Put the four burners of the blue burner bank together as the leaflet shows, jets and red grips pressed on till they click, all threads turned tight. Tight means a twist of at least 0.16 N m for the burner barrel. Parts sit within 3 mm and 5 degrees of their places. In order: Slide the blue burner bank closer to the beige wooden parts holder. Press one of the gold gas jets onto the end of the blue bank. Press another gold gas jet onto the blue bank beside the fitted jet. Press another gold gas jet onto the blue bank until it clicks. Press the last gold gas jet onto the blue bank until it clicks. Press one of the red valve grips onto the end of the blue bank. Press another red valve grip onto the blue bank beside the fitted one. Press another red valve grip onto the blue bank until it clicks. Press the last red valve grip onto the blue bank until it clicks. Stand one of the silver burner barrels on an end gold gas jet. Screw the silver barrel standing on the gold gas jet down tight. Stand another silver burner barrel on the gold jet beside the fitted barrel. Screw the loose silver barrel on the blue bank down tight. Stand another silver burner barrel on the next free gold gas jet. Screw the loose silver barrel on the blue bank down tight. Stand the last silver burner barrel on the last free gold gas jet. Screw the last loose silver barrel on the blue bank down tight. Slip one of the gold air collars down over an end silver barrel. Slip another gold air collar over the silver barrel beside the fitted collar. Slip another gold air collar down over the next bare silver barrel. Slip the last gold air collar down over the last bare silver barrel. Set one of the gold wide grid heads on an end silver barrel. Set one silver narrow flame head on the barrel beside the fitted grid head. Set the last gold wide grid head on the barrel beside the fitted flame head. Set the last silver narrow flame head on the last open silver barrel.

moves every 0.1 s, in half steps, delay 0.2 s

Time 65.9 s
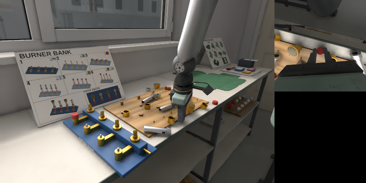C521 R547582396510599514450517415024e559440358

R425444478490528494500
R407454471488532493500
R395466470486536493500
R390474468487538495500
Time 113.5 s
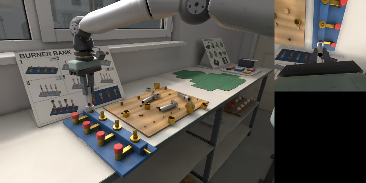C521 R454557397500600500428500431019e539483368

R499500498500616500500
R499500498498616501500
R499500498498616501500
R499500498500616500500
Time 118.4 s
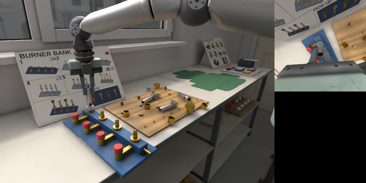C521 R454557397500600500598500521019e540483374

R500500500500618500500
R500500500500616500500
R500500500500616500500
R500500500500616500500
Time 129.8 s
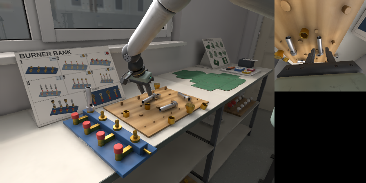C521 R513573438530589535424500565035e543466364

R500528500
R500530500
R500528500
R500522500
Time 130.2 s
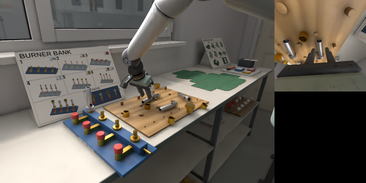C521 R513579438530589535424500565035e541471364

R500514500
R499506498
hold
hold
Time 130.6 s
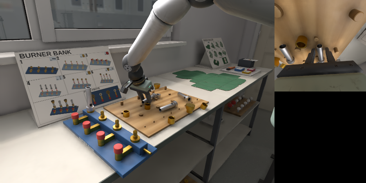C521 R513583438530589535424500565035e541473365

hold
hold
R500500500502500499465
hold
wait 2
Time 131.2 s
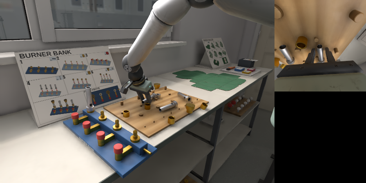C521 R513583438531588536424500565019e540473364

R501492502
R500476500498500501500
R492448493494498505500
R481422478485494511500
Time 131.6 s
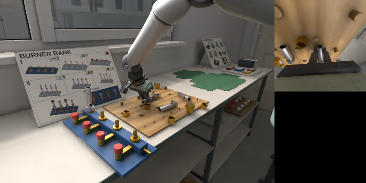C521 R513581438530589535424500565019e541471364

R464412457472488520500
R447420439459482530500
R436434426448478536500
R432446417442476536500
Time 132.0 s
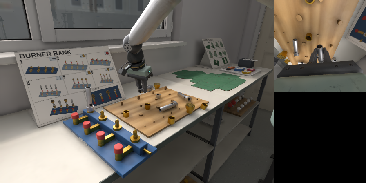C521 R505563429513597518419500558019e551453369

R431458415438476534500
R433466415438476532500
R435470414435476531500
R436474413433476527500
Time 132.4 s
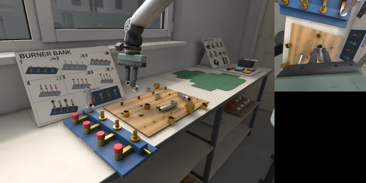C521 R490553410488596474409501542019e561449384

R438480416432476524500
R439484418432476519500
R447488426437478517500
R457494438446482512500
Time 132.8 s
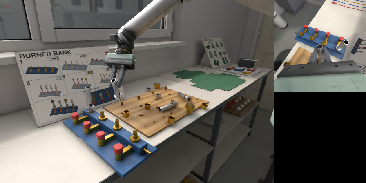C521 R476548392483568428403501524019e558467397

R470500456461488507500
R484510476477494502500
R495510489489498501500
R498506496
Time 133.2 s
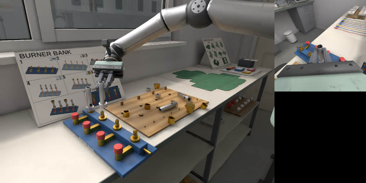C521 R470548382488542410401500514019e553488399

hold
hold
hold
hold
R500504500498500501500
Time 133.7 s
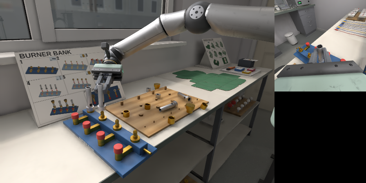C521 R469549381488541410401500514019e552489399

R500508500
R498514501
R498518501
R500520500
R502520499
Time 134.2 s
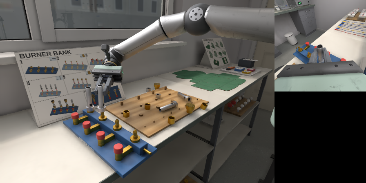C521 R469551381487540409401500514019e552492399

R500518500
R500512500
R500506500
hold
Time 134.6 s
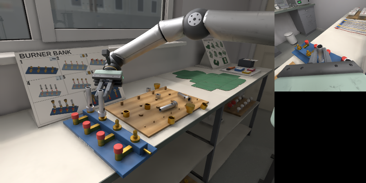C521 R469555381488540409401500514019e552495399

hold
R500500500
hold
hold
hold
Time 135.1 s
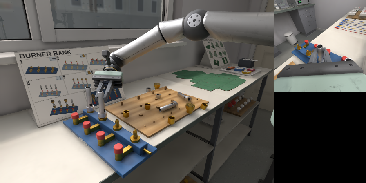C521 R469556381487540409401500514019e552495399

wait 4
R500500500500500500513
hold
hold
hold
R500500500511494499500
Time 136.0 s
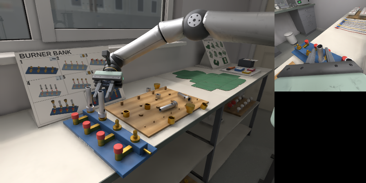C521 R469556381488540409401500514032e552495399

R501502502548472499500
R501502502582450501500
R501502502597442509500
R501502506600442519500
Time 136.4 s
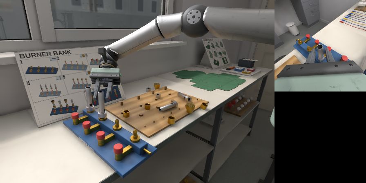C521 R470556381504568427400499493032e546489390

R500500509596444530500
R499498507584440538500
R500496504549416530500
R501498502517394512500
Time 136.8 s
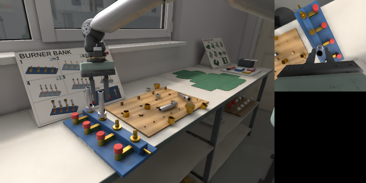C521 R469557382503600492413499450032e546460366

R500502504503386501500
R500500500500384500500
R499500498500384500500
R500502500500384500500e508506536
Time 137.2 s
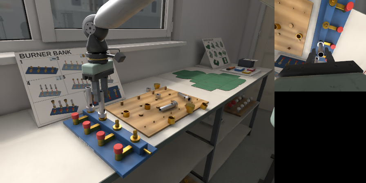C521 R469556383500600500481500402032e549457368

R500500500500384500500
R501500502500386500500
R500500500500386500500
R500500500500384500500
